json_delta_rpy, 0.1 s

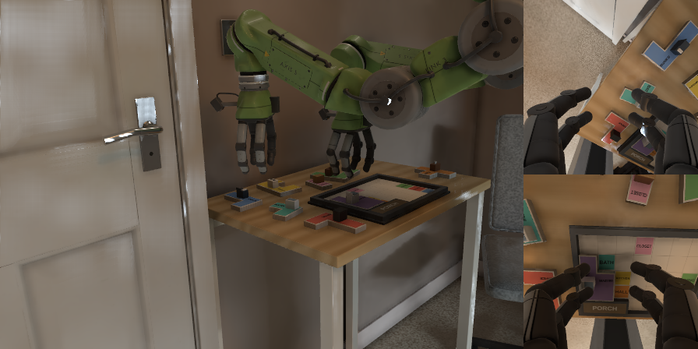R 441 53 883, -1 0 -100, 7 -100 -1, 52, tips 18 -34 146, 18 34 147, -18 33 147, -18 -33 146. L 488 298 936, 0 0 -100, 58 -82 0, 51, tips 18 34 147, 18 -33 146, -18 -33 146, -18 33 146. Base. Camera -219 892 1162, 73 -63 -26, -66 -75 -5

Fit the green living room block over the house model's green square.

{"right": {"position": {"x": 20.0, "y": -16.3, "z": 0.0}, "rotation": {"roll": -0.2, "pitch": 0.1, "yaw": 1.4}, "grip": 0.42}}
